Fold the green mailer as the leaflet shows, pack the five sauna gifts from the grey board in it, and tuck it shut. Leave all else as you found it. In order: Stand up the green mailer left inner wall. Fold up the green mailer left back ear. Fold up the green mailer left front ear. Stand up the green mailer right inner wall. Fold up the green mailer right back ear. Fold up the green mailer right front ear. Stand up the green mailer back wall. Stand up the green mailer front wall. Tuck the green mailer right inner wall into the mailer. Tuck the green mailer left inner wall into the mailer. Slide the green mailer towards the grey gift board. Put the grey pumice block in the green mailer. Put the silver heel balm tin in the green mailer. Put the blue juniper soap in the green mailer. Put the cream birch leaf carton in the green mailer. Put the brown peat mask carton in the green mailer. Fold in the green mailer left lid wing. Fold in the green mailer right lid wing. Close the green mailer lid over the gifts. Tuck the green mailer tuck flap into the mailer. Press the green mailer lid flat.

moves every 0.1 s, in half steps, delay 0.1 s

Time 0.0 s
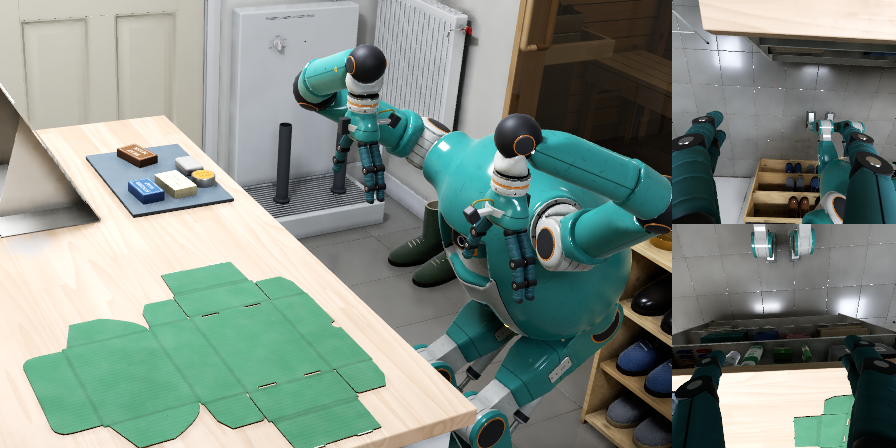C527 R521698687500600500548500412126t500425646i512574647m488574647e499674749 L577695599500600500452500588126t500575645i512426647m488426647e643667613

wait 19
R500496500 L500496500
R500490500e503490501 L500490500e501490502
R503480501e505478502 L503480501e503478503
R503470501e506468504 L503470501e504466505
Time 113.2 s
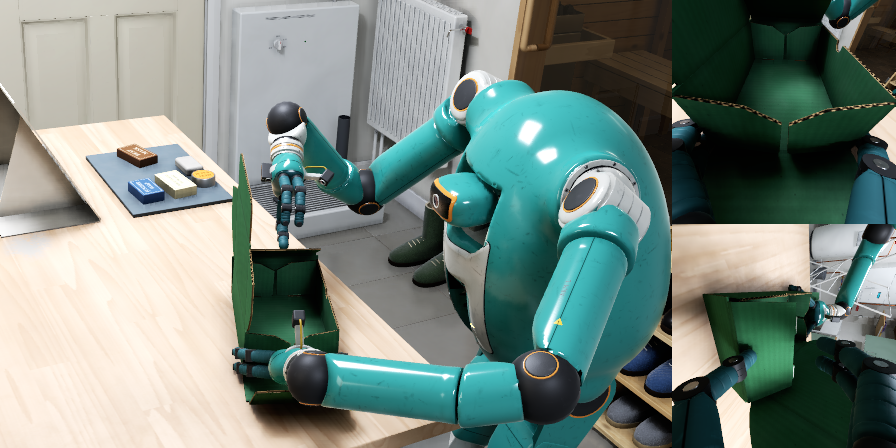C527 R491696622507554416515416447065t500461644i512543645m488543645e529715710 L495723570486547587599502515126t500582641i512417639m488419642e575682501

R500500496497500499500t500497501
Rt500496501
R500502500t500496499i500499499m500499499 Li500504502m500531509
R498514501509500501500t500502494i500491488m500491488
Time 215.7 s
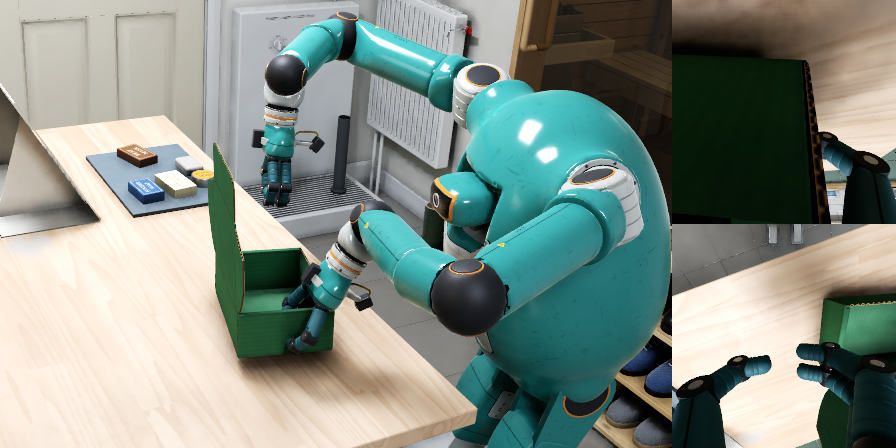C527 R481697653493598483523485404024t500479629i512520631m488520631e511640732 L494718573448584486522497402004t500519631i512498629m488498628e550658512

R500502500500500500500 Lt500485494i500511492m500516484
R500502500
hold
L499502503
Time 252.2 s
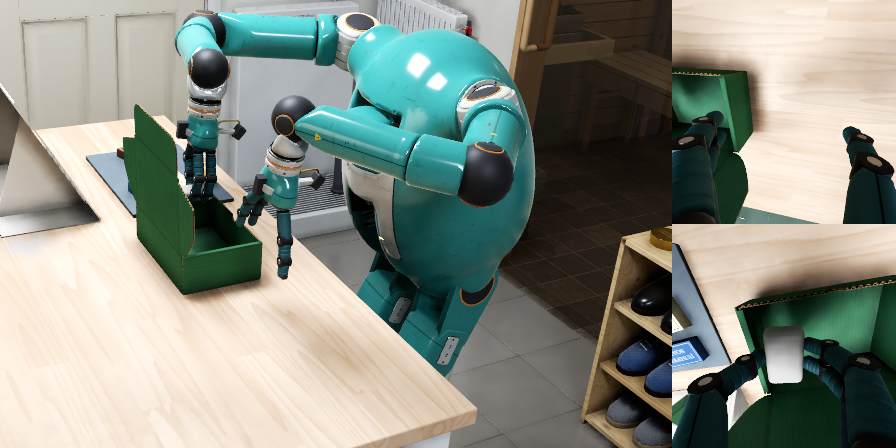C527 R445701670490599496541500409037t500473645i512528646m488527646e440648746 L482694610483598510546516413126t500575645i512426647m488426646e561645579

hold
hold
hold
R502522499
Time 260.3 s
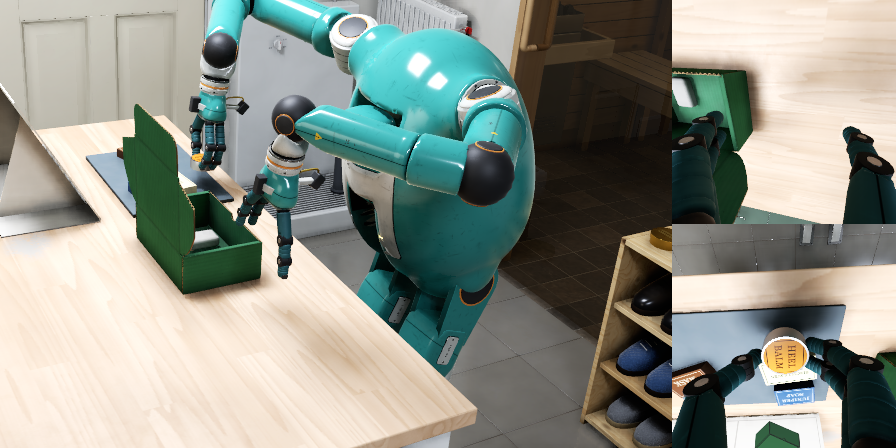C527 R441709731486599492548500413044t500469645i512531646m488530646e456641810 L482694610483598510546517413126t500575645i512426647m488426646e561645579

R477476398
R477482393
R479484393e457508392
R479484393
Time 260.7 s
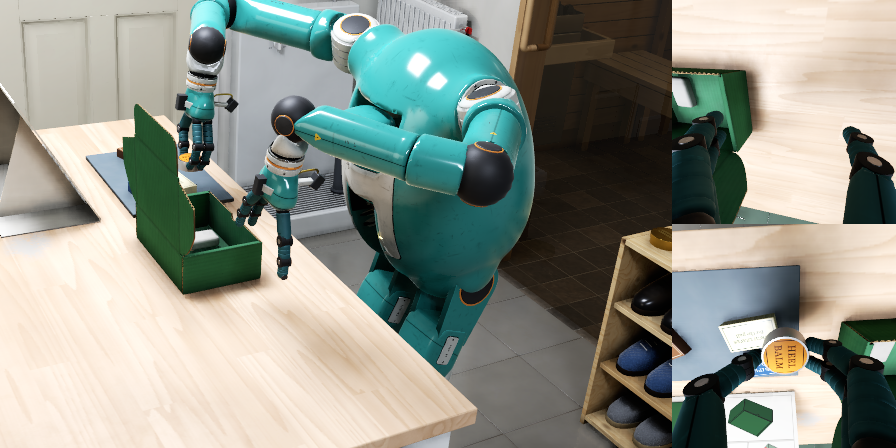C527 R437702710487599492549500413044t500469645i512531646m488530646e444646789 L482695610483598510546516413126t500575645i512426647m488426646e561645579

R479486393
R487490392
R496500393
R502504390
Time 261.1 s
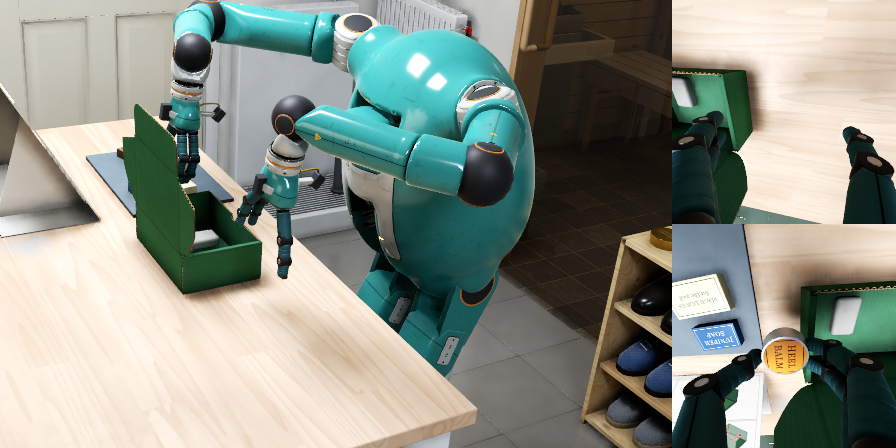C527 R433700687487599493548500413044t500469645i512531646m488530646e439647765 L482694610483598509546516413126t500575645i512426647m488426646e561645578

R504504392
R505506406
R504504426
R502502459
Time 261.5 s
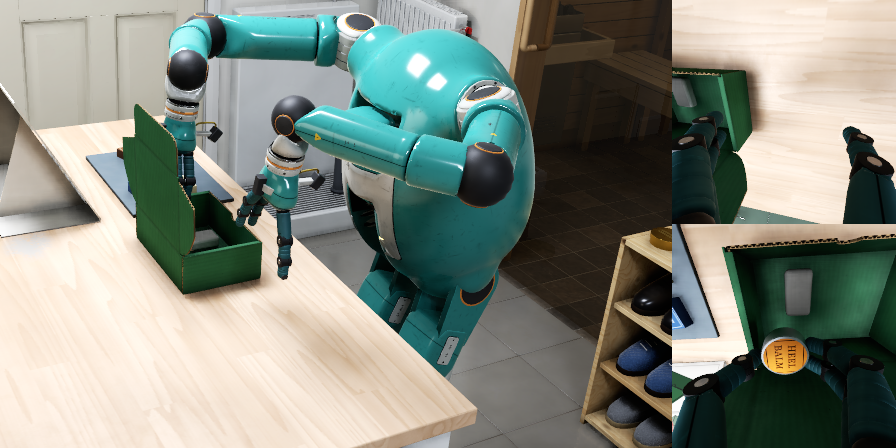C527 R434701664487599493548500412044t500469645i512531646m488530646e441649742 L482694610483598510546516413126t500575645i512426647m488426646e561645578

R500500487
hold
hold
R500522500
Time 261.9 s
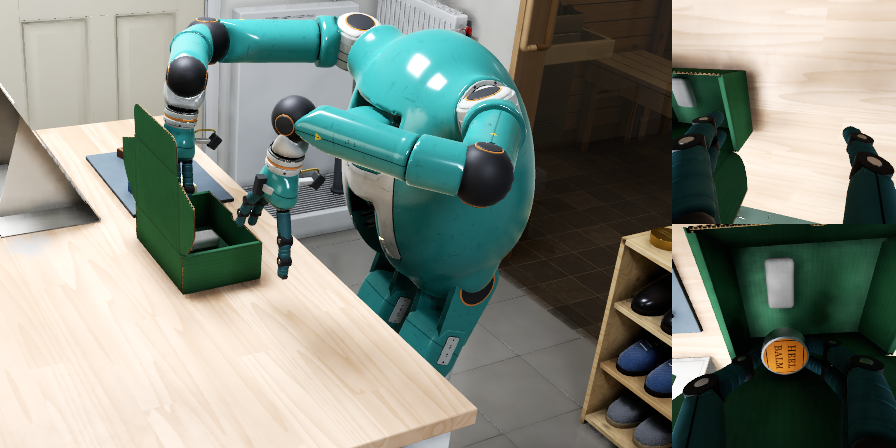C527 R434701658486599492548500413044t500469645i512531646m488530646e443649737 L482694610483598510546516413126t500575645i512426647m488426646e561645578

R501546502e500518504
R499564503500498500500
R498570501
R500566500
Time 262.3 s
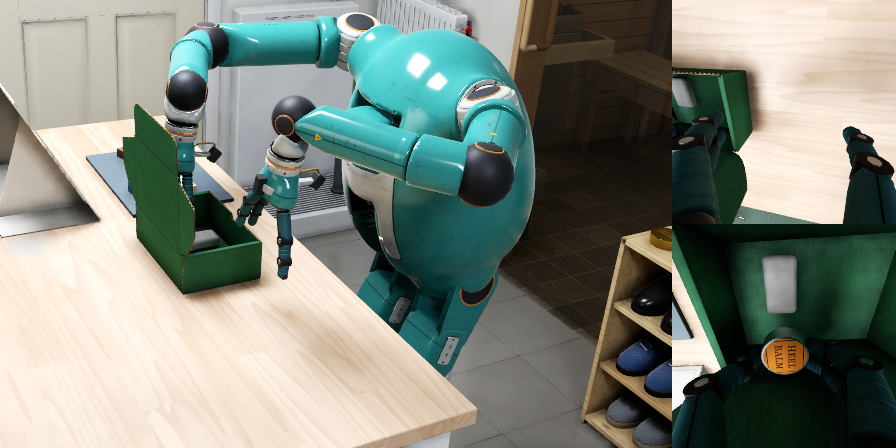C527 R434709658486599492549500413044t500469645i512531646m488530646e443653737 L482694610483598510546517413126t500575645i512426647m488426646e561645579

R500548500
R500534500
R503526501
R502512499
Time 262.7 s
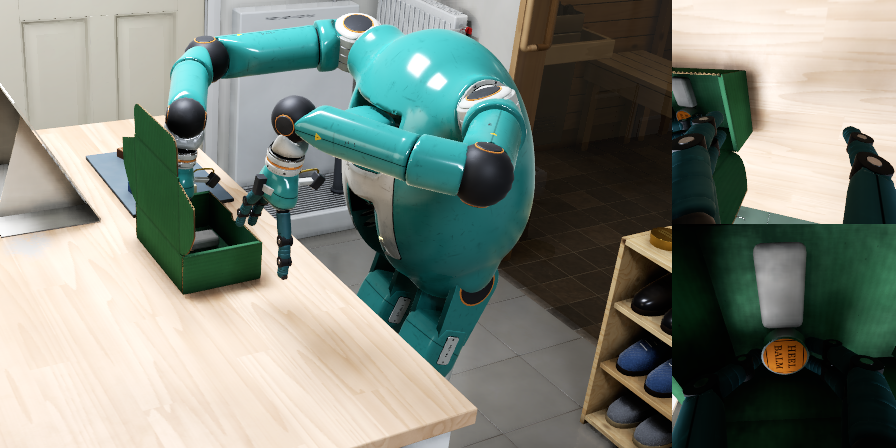C527 R433721659486599492549500413044t500469645i512531646m488530646e443659737 L482694610483598510546517413126t500575645i512426647m488426646e561645579

R500504500
hold
hold
Rt500510498i500492499m500492499
Rt500503500i500497500m500497500
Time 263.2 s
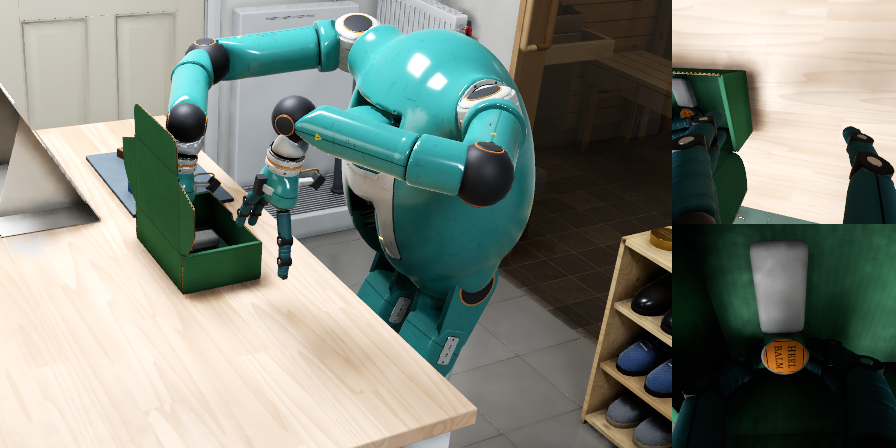C527 R434723659486599492549500413045t500468646i512531647m488530647e443660737 L482694610483598510546517413126t500575645i512426647m488426646e561645579

Rt500499500i500501500m500501500
Rt500498500i500502500m500502500
Rt500497500i500503500m500503500
Rt500496500i500504500m500504500
Rt500495500i500505500m500505500
Ri500504500
Ri500502500
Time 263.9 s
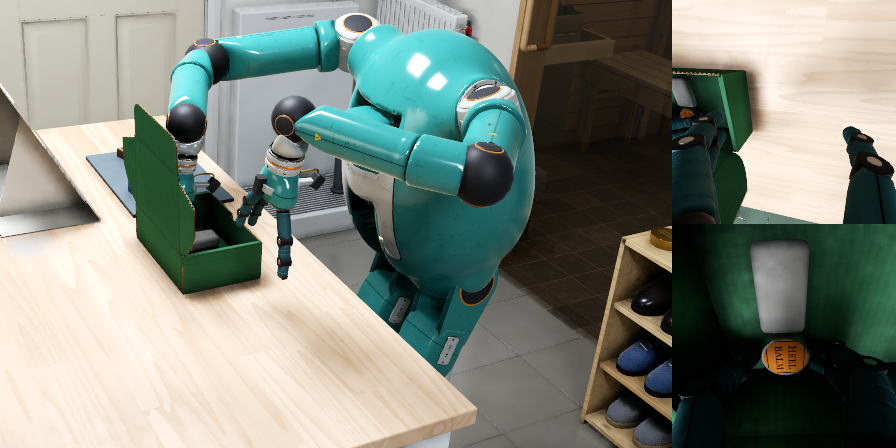C527 R434723659486599492549500413053t500464646i512535647m488534647e443660737 L482694610483598510546517413126t500575645i512426647m488426646e561645579

Rt500498500
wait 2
R500494500t500499500
R500470500
R500440500
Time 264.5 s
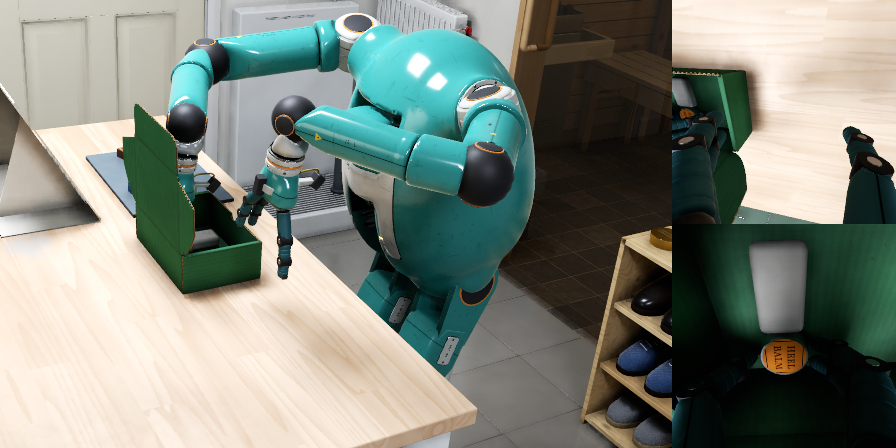C527 R434723659486599492549500413058t500462646i512537647m488537647e443660737 L482694610483598510546517413126t500575645i512426647m488426646e561645579

R499414503500502500500
R499406509500508500500e496444506
R498432529501520497500t500501500
R498466546501532497500
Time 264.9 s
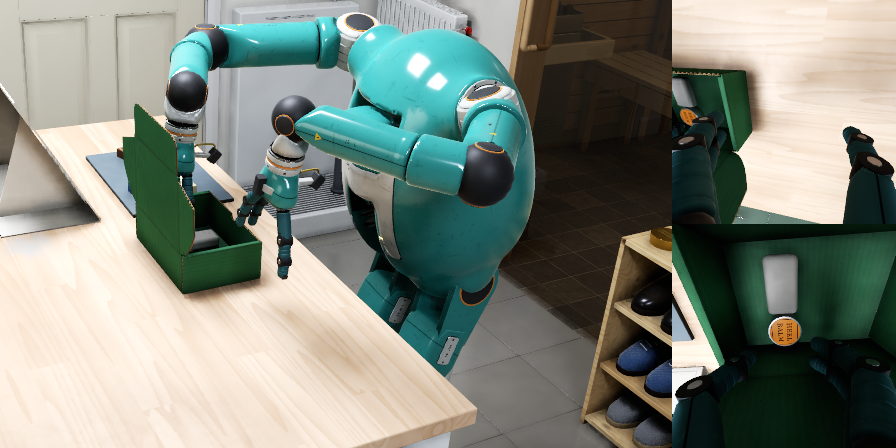C527 R434706659486599492547500412059t500461646i512537647m488537647e442651738 L482694610483598510546517413126t500575645i512426647m488426646e561645579

R496486553499538498500
R497494555499538498500
R497496555501538497500
R496496553501538497500
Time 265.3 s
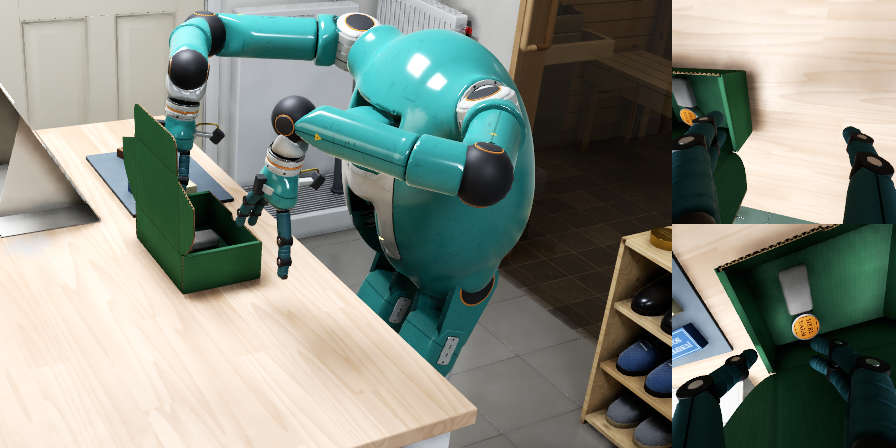C527 R433701670486599495522499402058t500462646i512537647m488537647e440648747 L482694610483598510546517413126t500575645i512426647m488426646e561645578

R496496553502538499500
R494498553500538500500
R492500552499538498500
R489502551501538497500
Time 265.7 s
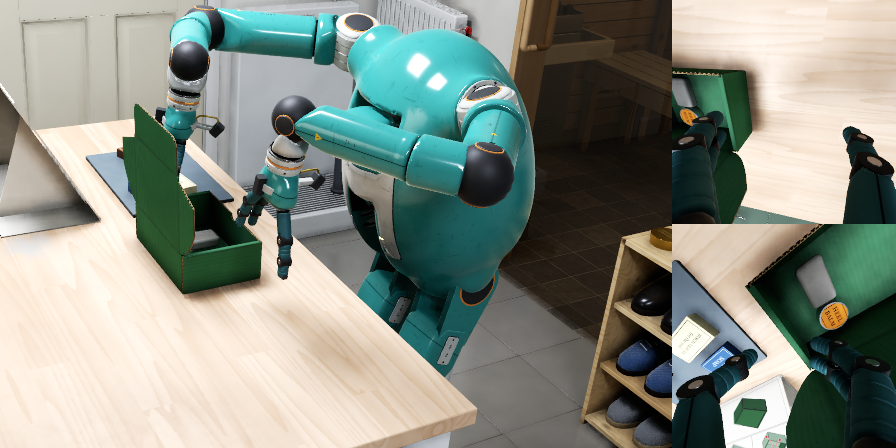C527 R432700682486599500493499400058t500462646i512537647m488537647e439648757 L482694610483598510546517413126t500575645i512426647m488426646e561645578

R484504549501538497500
R479510546499538498500e502496540
R474514546499538498500
R470514545499538498500
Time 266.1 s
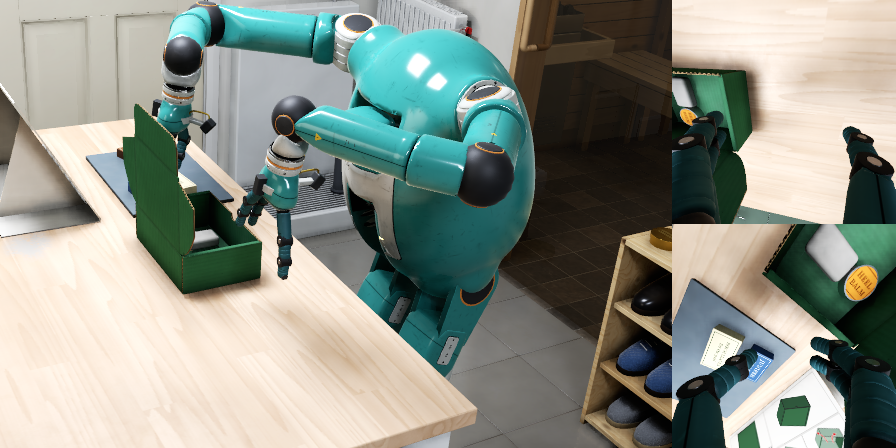C527 R428701693488599503464499407058t500462646i512537647m488537647e439648766 L482694610483598510546517413126t500575645i512426647m488426646e561645578

R469516544501538497500
R469516544501538497500
R469516544500536500500
R468516546500538500500
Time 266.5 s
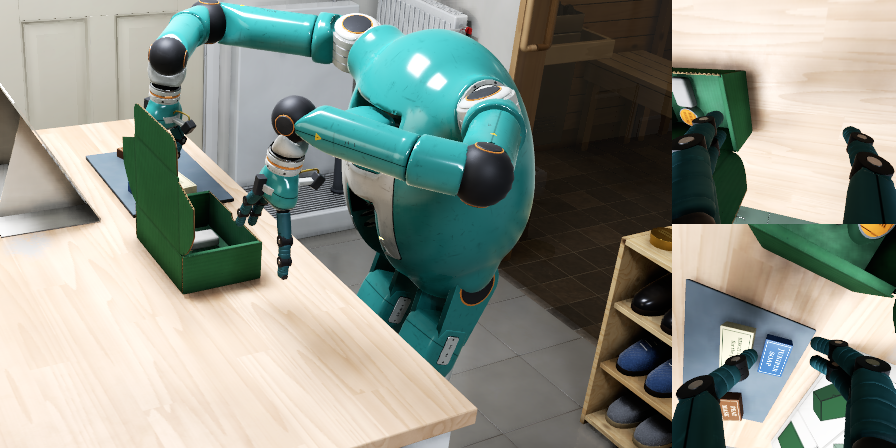C527 R422704703491599506439499421058t500462646i512537647m488537647e440649773 L482694610483598510546517413126t500575645i512426647m488426646e561645578

R470516545499538498500
R472514540499534498500
R481508524500522500500
hold
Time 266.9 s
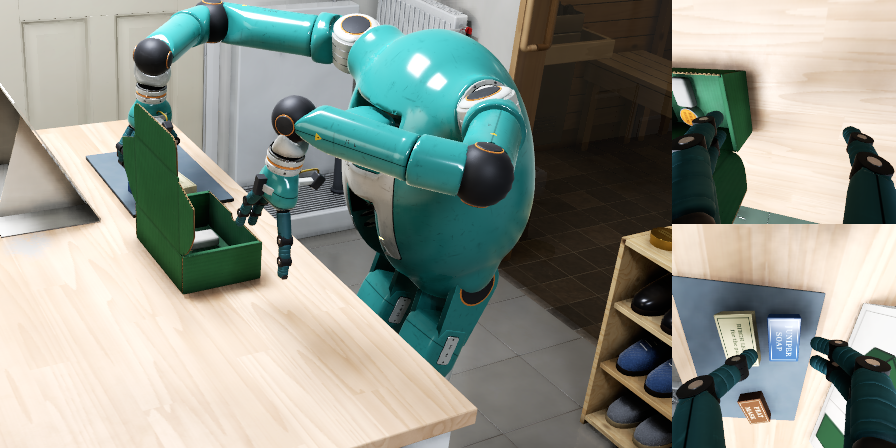C527 R415708713494599508419500441058t500462646i512537647m488537647e441650779 L482694610483598510546517413126t500575645i512426647m488426646e561645578

hold
R500500500
R500504500
R500524496
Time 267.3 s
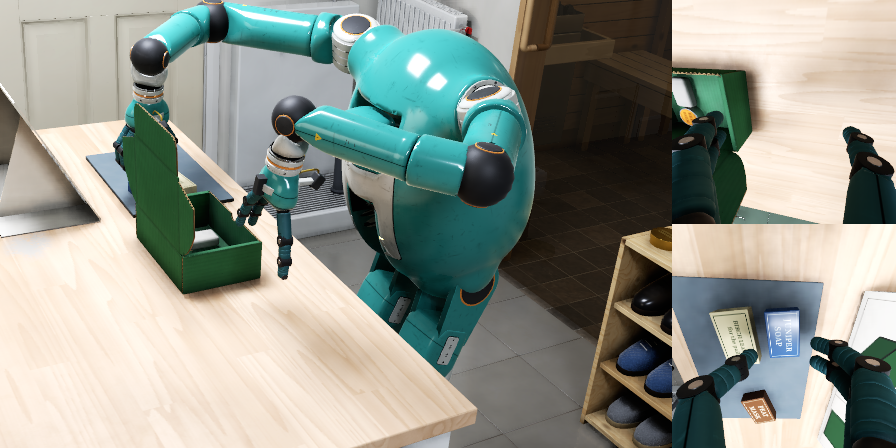C527 R415708714494599509417500444058t500462646i512537647m488537647e441650780 L482694610483598510546517413126t500575645i512426647m488426646e561645578

R502542493
R500544494
R499536498
R500532500
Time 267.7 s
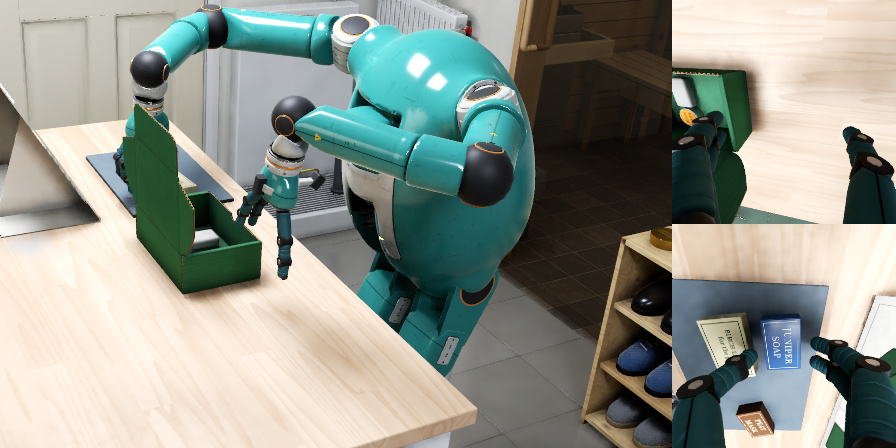C527 R414715713494599509417500444058t500462646i512537647m488537647e441654779 L482694610483598510546517413126t500575645i512426647m488426646e561645578

R502530499e500506496
R500520500499500498500
hold
R500502500500500500500
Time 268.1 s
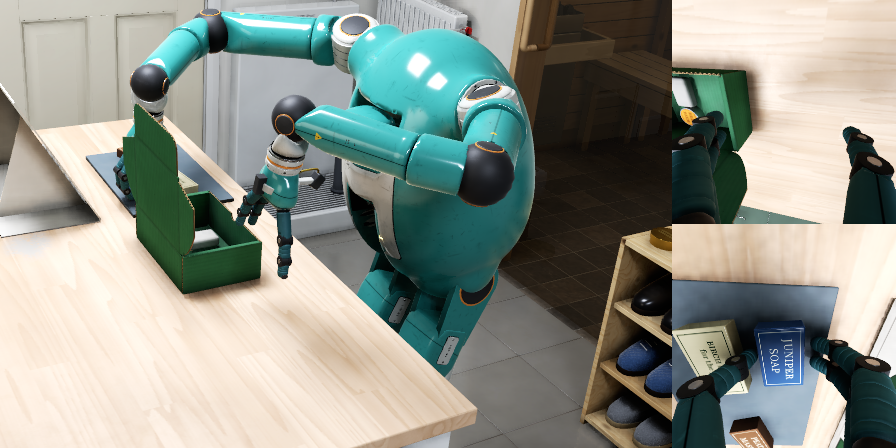C527 R414721713494599509417500444058t500462646i512537647m488537647e441655778 L482694610483598510546517413126t500575645i512426647m488426646e561645579

hold
Rt500504500i500496500m500496500
Rt500505500i500495500m500495500
Rt500505500i500495500m500495500
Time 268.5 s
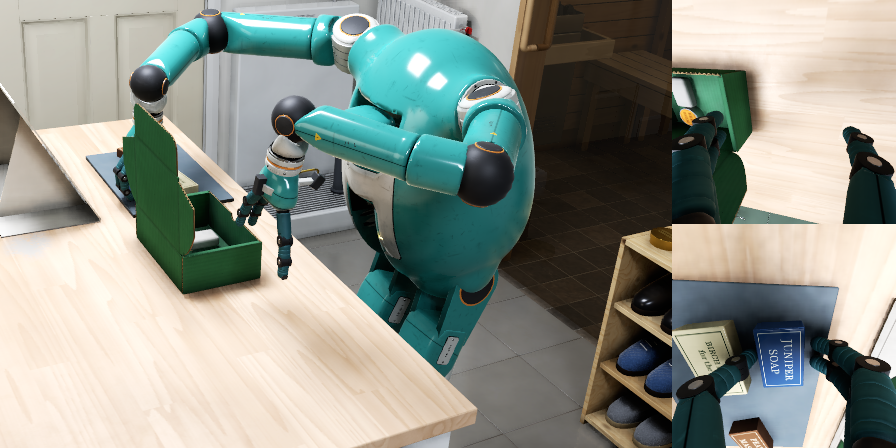C527 R414721713494599509417500444057t500462646i512537647m488536647e441656778 L482694610483598510546517413126t500575645i512426647m488426646e561645579

Rt500505500i500495500m500495500
Rt500505500i500495500m500495500
Rt500506500i500495500m500495500
Rt500501500i500499500m500499500
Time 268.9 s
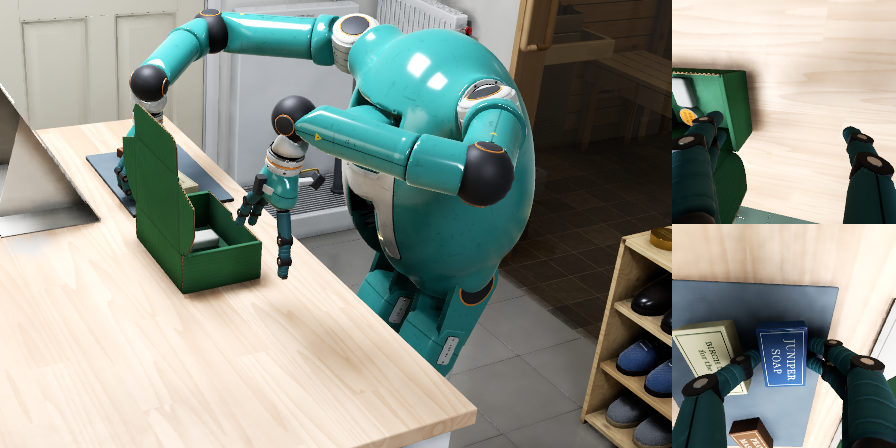C527 R414721713494599509417500444046t500468646i512531647m488531647e441656778 L482694610483598510546517413126t500575645i512426647m488426646e561645579

Rt500506498i500496499m500496499
Rt500511497i500492498m500492498
Rt500515496i500489497m500489497
hold
Rm500489498
R500494500
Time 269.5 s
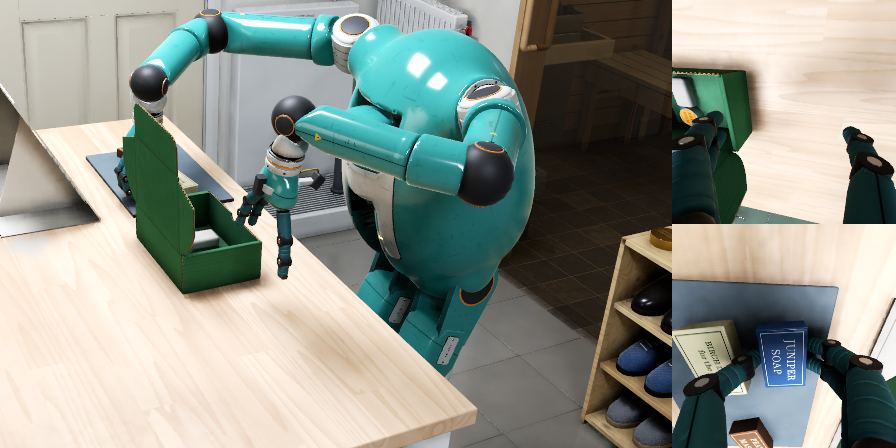C527 R414721713494599509417500444043t500469645i512529646m488529646e441656778 L482694610483598510546517413126t500575645i512426647m488426646e561645579

R502464499
R503432497500496500500
R510428488500486500500
R519440476502476499500
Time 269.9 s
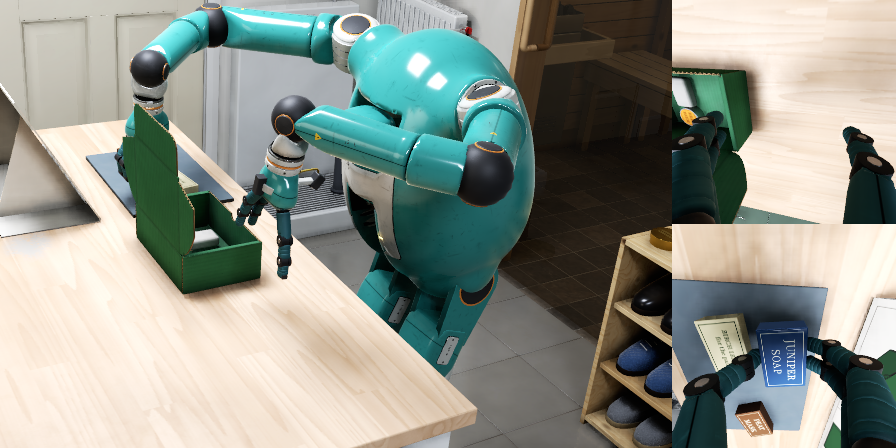C527 R415712712494599508419500442043t500469645i512529646m488529647e441652778 L482694610483598510546517413126t500575645i512426647m488426646e561645579

R523460466502470499500
R526478462500466500500
R528486462500464500500
R526486462500464500500
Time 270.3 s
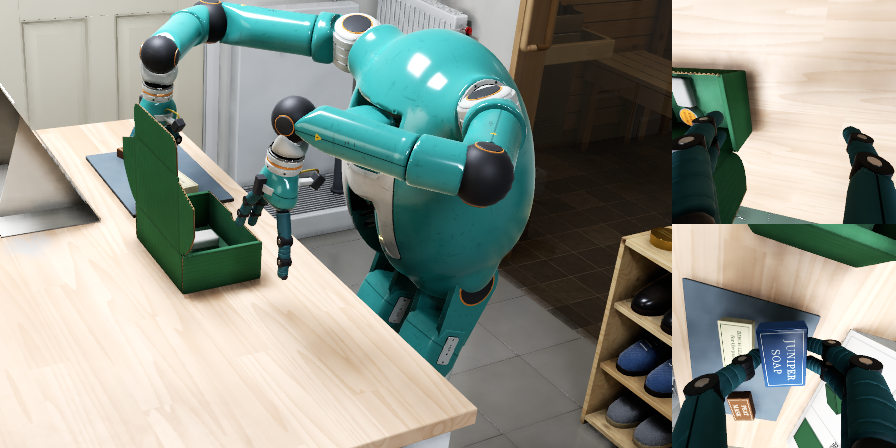C527 R420704705492599507435500424043t500469645i512529646m488529647e440649774 L482695610483598510546517413126t500575645i512426647m488426646e561645579

R528488462500464500500
R528490462500464500500
R526490462500464500500
R526488462500466500500
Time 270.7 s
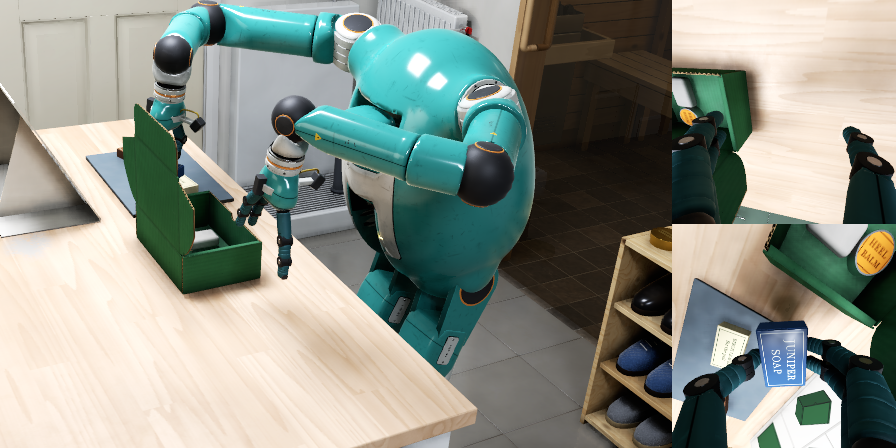C527 R426702697491599505455501411043t500469645i512529646m488529647e439648768 L482694610483598510546516413126t500575645i512426647m488426646e561645579

R526490462500466500500
R526494460499464498500e498492471
R521496460499464498500
R521498458498464501500
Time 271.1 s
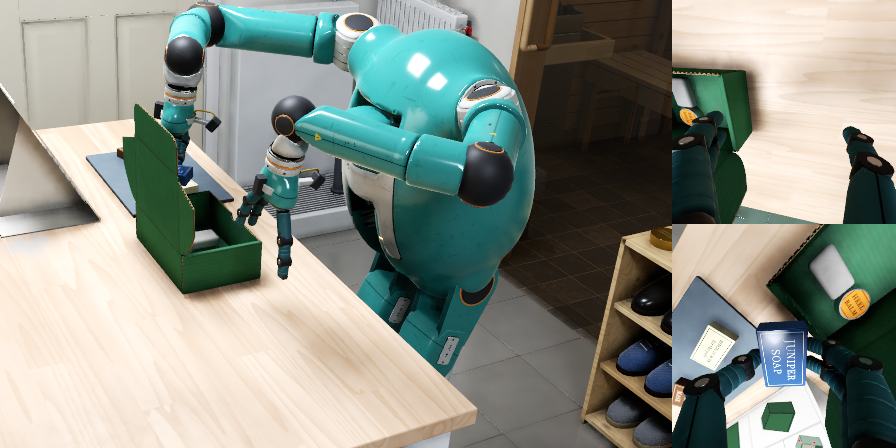C527 R432700689490599503481501402043t500469645i512529646m488529647e439647762 L482694610483598510546516413126t500575645i512426647m488426646e561645579

R518500457498464501500
R518502457500466500500
R518504457500466500500
R516502458500464500500
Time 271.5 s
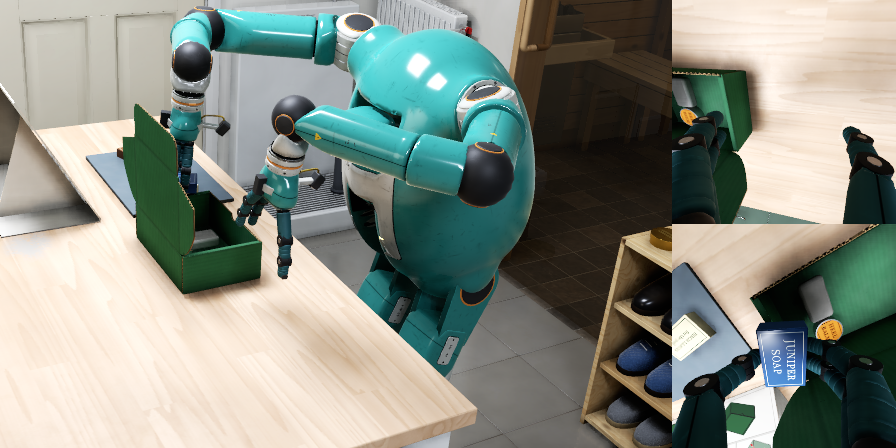C527 R436700678490599499511500401043t500469645i512529646m488529647e439648754 L482694610483598510546516413126t500575645i512426647m488426646e561645578

R516502458500464500500
R518502457498464501500
R518504457498464501500
R517502460500468500500
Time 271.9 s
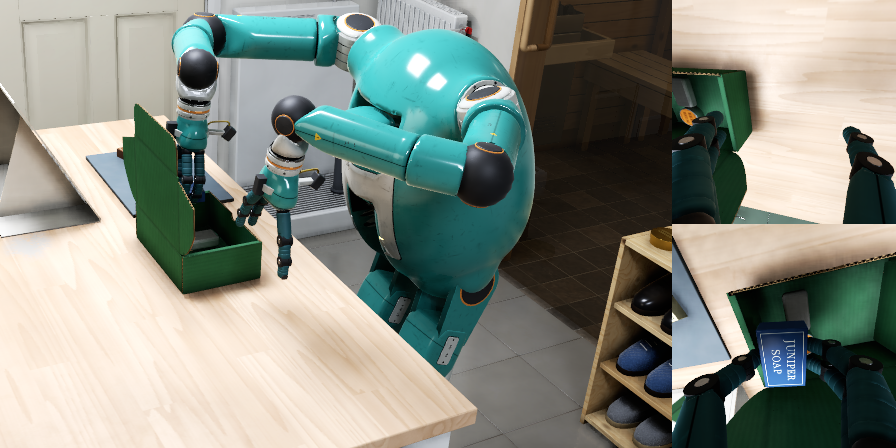C527 R440701668490599496538500408043t500469645i512529646m488529647e440649746 L482694610483598510546516413126t500575645i512426647m488426646e561645578

R510502475500480500500
hold
hold
hold
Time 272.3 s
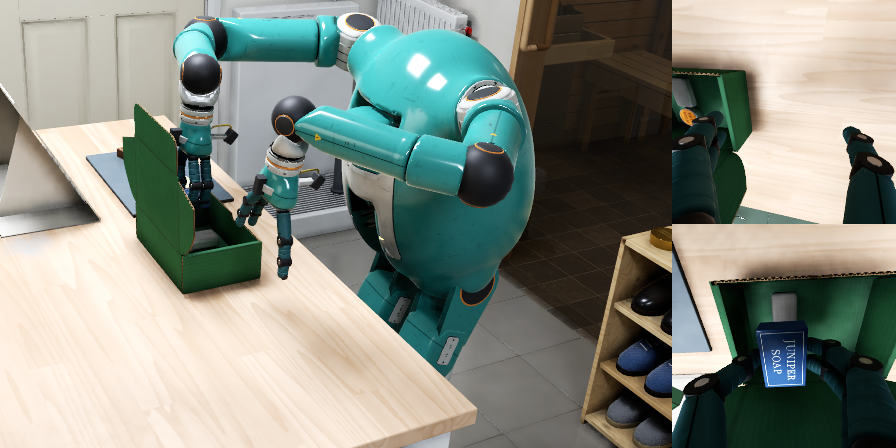C527 R442701664491599495549500413043t500469645i512529646m488529647e442649741 L482694610483598510546517413126t500575645i512426647m488426646e561645578

R500526500
R499552498
R499564498
R500558500
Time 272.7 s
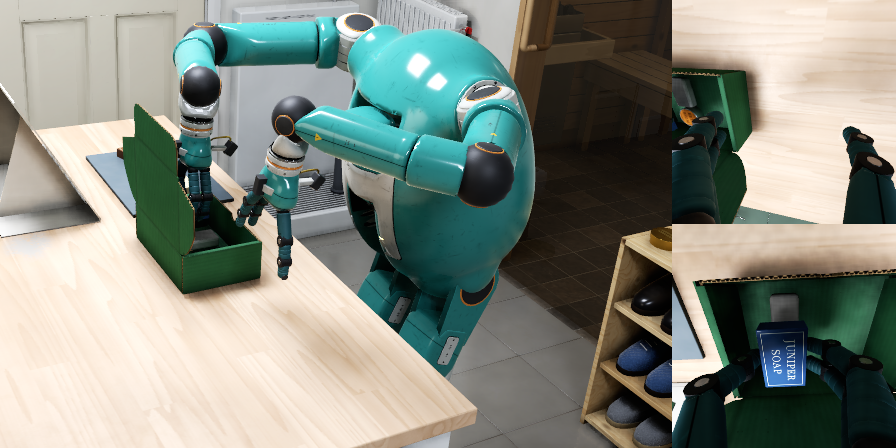C527 R442707664491599495549500413043t500469645i512529646m488529647e441653741 L482694610483598510546517413126t500575645i512426647m488426646e561645578

R503546501e503518501
R502530499
R500514500
hold
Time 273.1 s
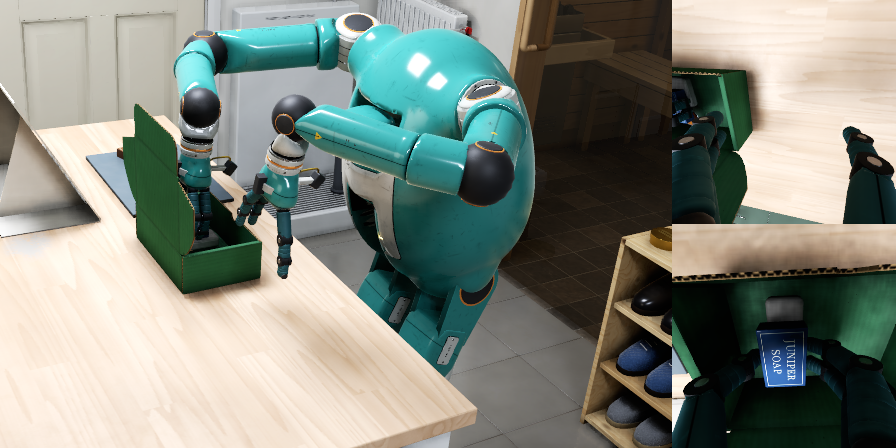C527 R442718664491599495549500413043t500469645i512529646m488529647e442657741 L482694610483598510546517413126t500575645i512426647m488426646e561645579

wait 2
Rt500507499i500495500m500494499
Rt500499500i500499500m500499500
Rt500498500i500501500m500502500
Rt500497500i500503500m500503500
Rt500497500i500504500m500504500
Rt500493500i500508500m500508500
Rt500491500i500509500m500510500
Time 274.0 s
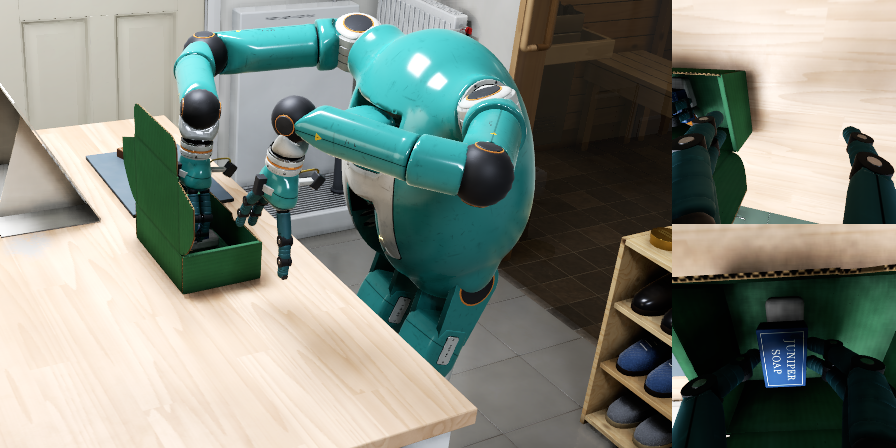C527 R442718664491599495549500413049t500466646i512532647m488532647e442658741 L482694610483598510546517413126t500575645i512426647m488426646e561645579

Ri500508500m500508500
hold
hold
hold
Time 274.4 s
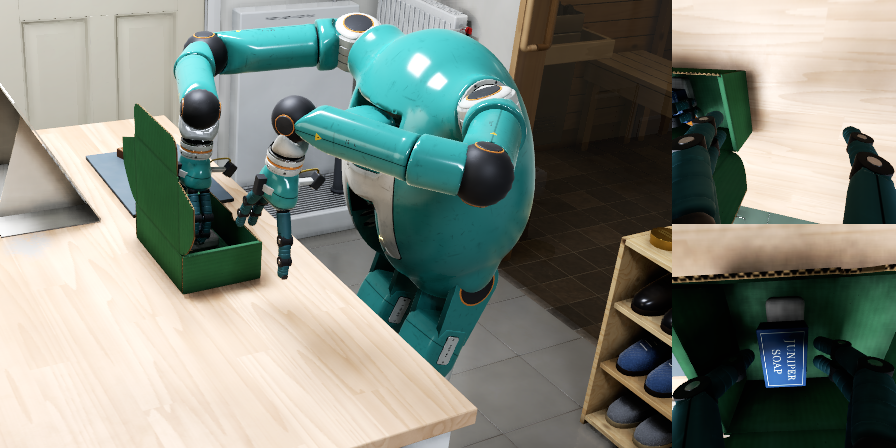C527 R442718664491599495549500413066t500458646i512541647m488541647e442658741 L482694610483598510546517413126t500575645i512426647m488426646e561645579

hold
R499486498
R500462500
R498440505500504500500
R494426513500510500500
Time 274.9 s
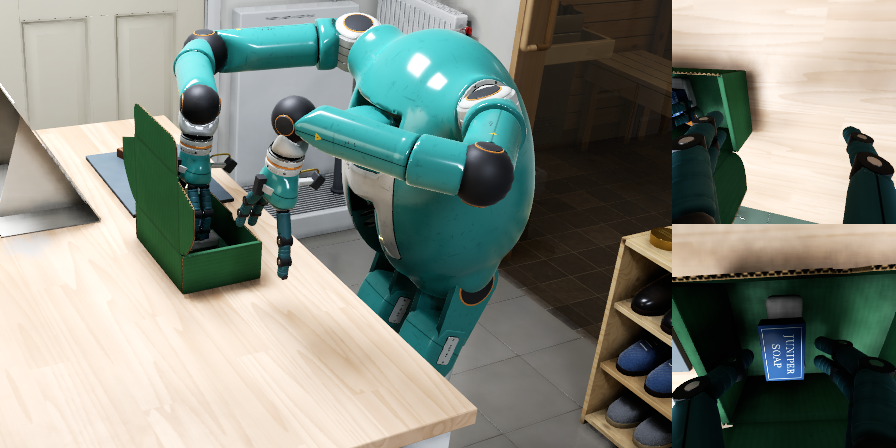C527 R442716664491599495549500413067t500457646i512541647m488541647e442656741 L482694610483598510546517413126t500575645i512426647m488426646e561645579

R490436525500518500500
R485464540502526499500
R480486550502534499500
R478494551500536500500
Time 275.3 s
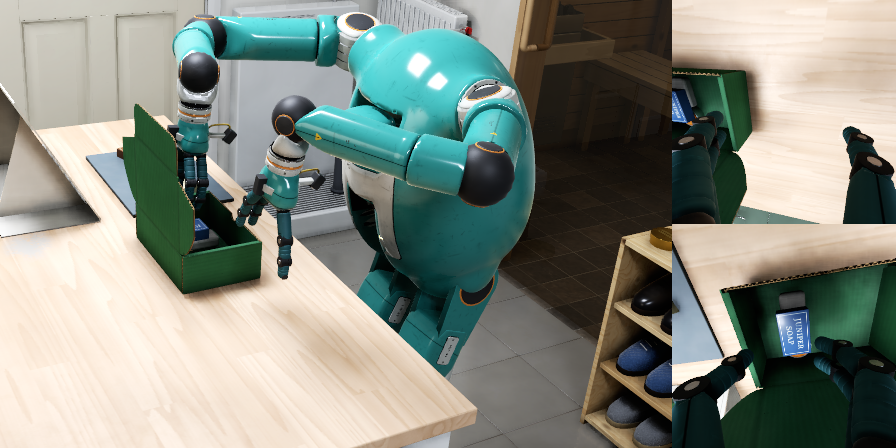C527 R440701669490599496537500407067t500457646i512541647m488542647e441649746 L482694610483598510546517413126t500575645i512426647m488426646e561645579

R480496550500536500500e495490543
R482496549502536499500
R482496549500534500500
R483498551500534500500
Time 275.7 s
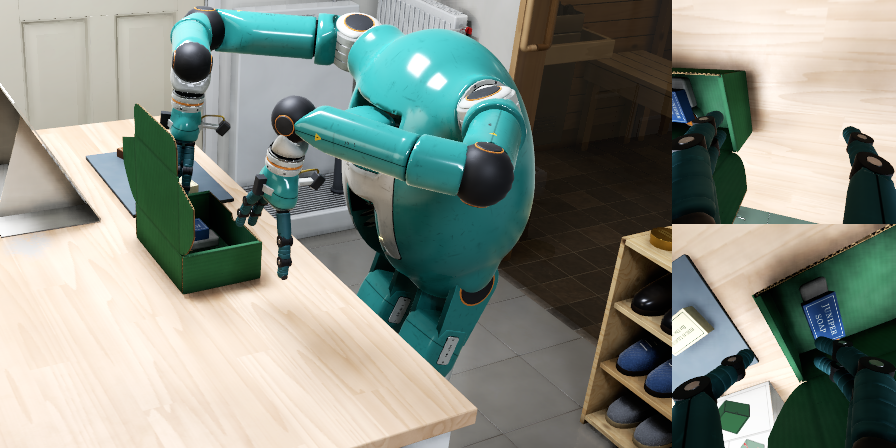C527 R436700679490599499514500401067t500457646i512541647m488542647e439648755 L482695610483598510546517413126t500575645i512426647m488426646e561645578

R485500552502536499500
R487504552502536499500
R490508553500534500500
R494510553500534500500
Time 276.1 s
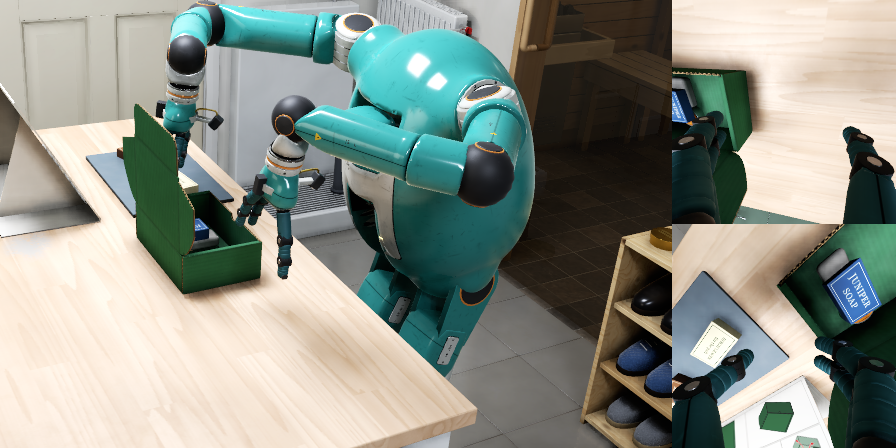C527 R432700691490599502486500401067t500457646i512541647m488542647e439648765 L482694610483598510546517413126t500575645i512426647m488426646e561645579

R496512553500536500500
R496512553500536500500
R495512555502536499500
R495512555502534499500
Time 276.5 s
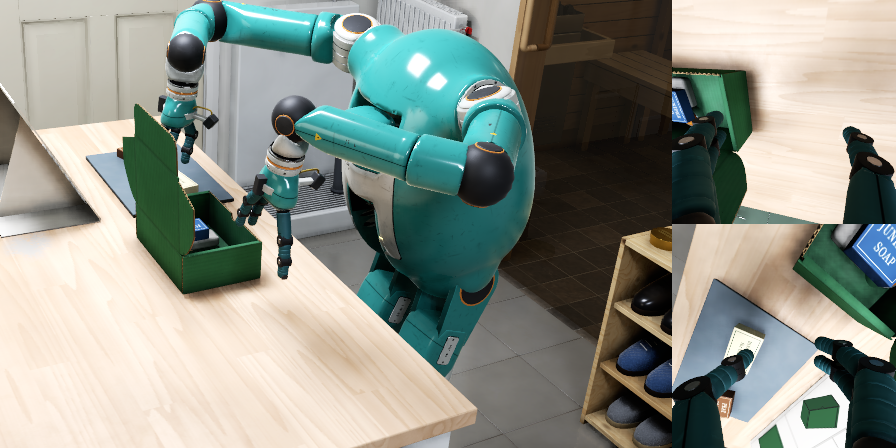C527 R431703704490599504457500410067t500457646i512541647m488542647e440648776 L482694610483598510546517413126t500575645i512426647m488426646e561645578

R494512553500534500500
R496510553500536500500e515490546
R496512553500536500500
R496512553500534500500
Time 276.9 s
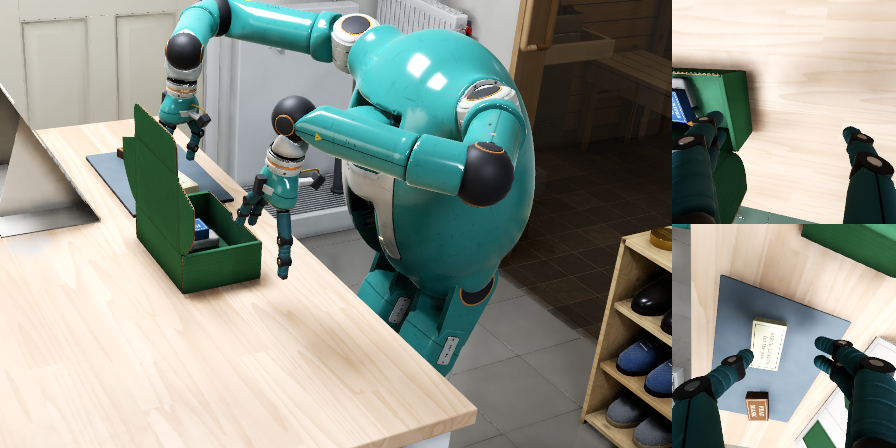C527 R430705716492599507434500424067t500457646i512541647m488542647e443647786 L482694610483598510546517413126t500575645i512426647m488426646e561645579

R496510542501526497500
R497504520500512500500
R500500504500504500500
hold
